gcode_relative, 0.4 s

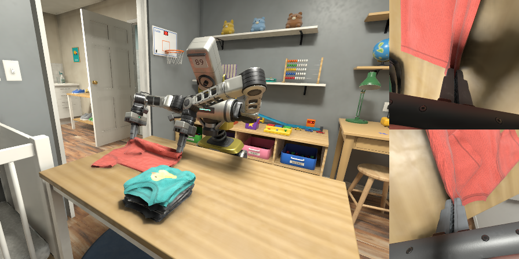R 367 -276 830, 42 17 -89, 91 -5 42, 3. L 371 30 829, 41 -1 -91, -91 2 -41, 3. Base. Camera 1019 515 1143, -82 -52 -26, -54 84 2

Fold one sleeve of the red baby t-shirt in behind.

T1 G91 G1 X-20.7 Y0.4 Z-16.7 A0.8 B1.6 C0.5 S2.7
T2 G91 G1 X-21.3 Y0.4 Z-16.4 A0.0 B1.5 C0.0 S2.0
